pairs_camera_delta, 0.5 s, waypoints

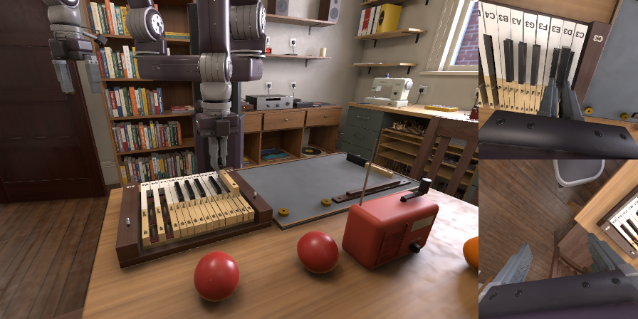R -449 -203 631, -1 93 37, 96 11 -25, 94. L -54 4 577, -1 93 37, 92 -14 36, 10. Base. Camera 341, 1 -93 -36

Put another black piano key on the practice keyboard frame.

R: position x=+0 y=+0 z=+0 rotation rx=+0.0 ry=+0.0 rz=-0.1 | L: position x=-121 y=+31 z=-58 rotation rx=-0.3 ry=+0.2 rz=-0.4 grip=-10 | base forward=+0 left=+0 turn_left=+0.0
